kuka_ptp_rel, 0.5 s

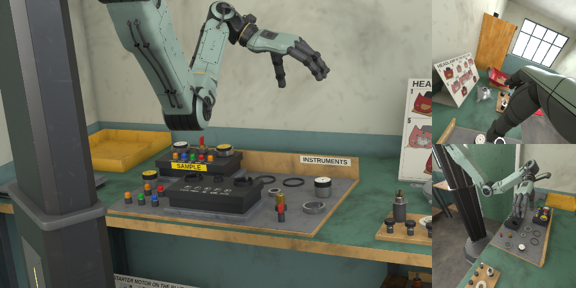R joints -42 30 95 -63 -110 82, 636 224 348, 40 -15 -90, 35 -89 30, 115, tips 19 -13 148, 27 125 149, 5 126 150, -16 126 145. Torso joints 815. Base. Camera -458 -1286 747, 46 84 -29, 86 -50 -9

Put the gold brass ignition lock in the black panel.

PTP_REL {A1 0.15, A2 -0.06, A3 0.08, A4 0.05, A5 0.10, A6 -0.09}
SET_base({forward 0.0, left 0.0, turn_left 0.79})
